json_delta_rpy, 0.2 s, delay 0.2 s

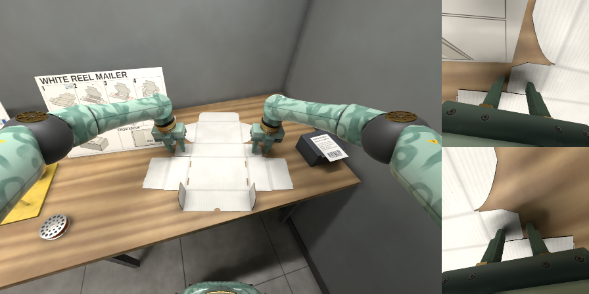R 596 -156 18, -2 10 -100, 0 -100 -10, 40. L 600 177 20, -1 -9 -100, -1 -100 9, 40. Base. Head 0 50. Camera 154 0 567, 64 0 -77, 0 -100 0

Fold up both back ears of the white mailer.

{"right": {"position": {"x": 0.1, "y": 6.2, "z": 0.4}}, "left": {"position": {"x": 0.0, "y": -7.3, "z": -0.1}, "rotation": {"roll": 0.4, "pitch": 0.0, "yaw": 0.0}}, "base": {"forward": -0.1, "left": -0.1, "turn_left": -0.1}}
